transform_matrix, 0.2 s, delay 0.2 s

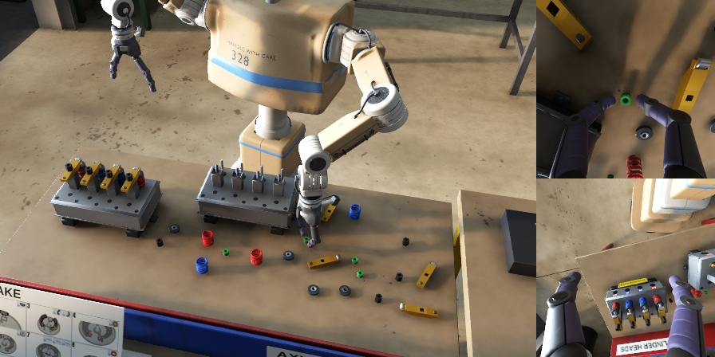R 324 -306 299, 0 0 -100, 0 100 0, 126, tips 0 -74 146, 0 74 147. L 403 322 17, 0 0 -100, 62 78 0, 29, tips 0 23 146, 0 -22 147. Base. Camera 1304 674 1142, -65 -34 -68, -47 88 1
right matrix: -1.000 0.000 -0.002 0.324 0.000 1.000 -0.001 -0.306 0.002 -0.001 -1.000 0.299; gripper: 0.126; thumb: 0.000 -0.074 0.146; index: 0.000 0.074 0.147
left matrix: -0.784 0.621 0.002 0.403 0.621 0.784 -0.004 0.322 -0.004 -0.001 -1.000 0.017; gripper: 0.029; thumb: 0.000 0.023 0.146; index: 0.000 -0.022 0.147
base: 0.000 0.000 0.000

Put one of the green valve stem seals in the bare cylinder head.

right matrix: -1.000 0.000 -0.001 0.324 0.000 1.000 -0.001 -0.306 0.001 -0.001 -1.000 0.299
left matrix: -0.784 0.621 0.004 0.404 0.621 0.784 -0.003 0.322 -0.006 0.000 -1.000 0.013; gripper: 0.027; thumb: 0.000 0.021 0.146; index: 0.000 -0.021 0.147
